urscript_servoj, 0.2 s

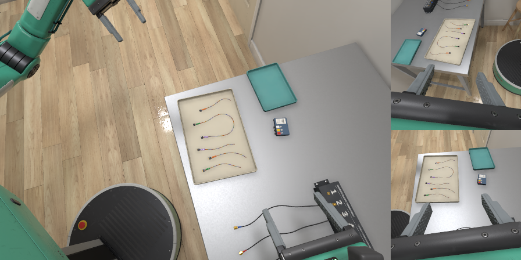R joints 13 54 20 121 -87 88 -32, 505 -376 248, 49 62 -62, 84 -53 13, 88. L joints 55 35 -25 86 -76 101 -82, 626 205 237, -13 -79 -60, -84 40 -36, 74. Torso joints 585. Camera 401 -262 685, 23 27 -93, 65 -76 -6
servoj([0.2276, 0.9360, 0.3408, 2.1048, -1.5111, 1.5286, -0.5585]) # right
rq_move(51) # right
servoj([0.9525, 0.6097, -0.4430, 1.4964, -1.3215, 1.7565, -1.4319]) # left
rq_move(84) # left
set_torso([0.585])

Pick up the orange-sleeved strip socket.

servoj([0.3161, 0.9622, 0.2282, 2.0477, -1.4612, 1.5688, -0.6625]) # right
rq_move(60) # right
servoj([1.0477, 0.5804, -0.5860, 1.4723, -1.3269, 1.7637, -1.5084]) # left
rq_move(97) # left
